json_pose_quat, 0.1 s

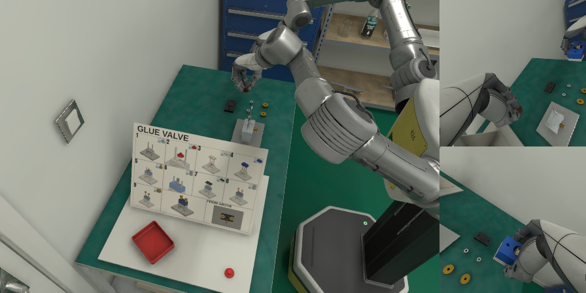R 605 -408 193, 0 9 -100, 100 0 0, 37, tips 14 23 134, 24 76 135, 6 77 135, -12 76 131. L 628 -86 311, 0 -1 -100, -90 44 0, 3, tips 17 -40 134, 24 -59 135, 7 -59 136, -11 -53 132. Base. Camera 537 730 963, 13 -63 -77, -97 -23 2
{"right": {"position": [0.605, -0.408, 0.193], "rotation": [0.032, -0.708, -0.705, -0.032], "gripper": 0.037, "thumb": [0.014, 0.023, 0.134], "index": [0.024, 0.076, 0.135], "middle": [0.006, 0.077, 0.135], "ring": [-0.012, 0.076, 0.131]}, "left": {"position": [0.628, -0.086, 0.311], "rotation": [0.002, 0.528, -0.849, 0.003], "gripper": 0.003, "thumb": [0.017, -0.040, 0.134], "index": [0.024, -0.059, 0.135], "middle": [0.007, -0.059, 0.136], "ring": [-0.011, -0.053, 0.132]}, "base": [0.000, 0.000, 0.000]}

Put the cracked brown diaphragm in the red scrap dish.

{"right": {"position": [0.605, -0.408, 0.194], "rotation": [0.031, -0.708, -0.705, -0.031], "gripper": 0.022, "thumb": [0.015, 0.046, 0.128], "index": [0.024, 0.064, 0.132], "middle": [0.006, 0.070, 0.133], "ring": [-0.012, 0.072, 0.130]}, "left": {"position": [0.647, -0.035, 0.325], "rotation": [0.002, 0.529, -0.849, 0.001], "gripper": 0.000, "thumb": [0.017, -0.047, 0.132], "index": [0.024, -0.055, 0.134], "middle": [0.007, -0.055, 0.134]}}
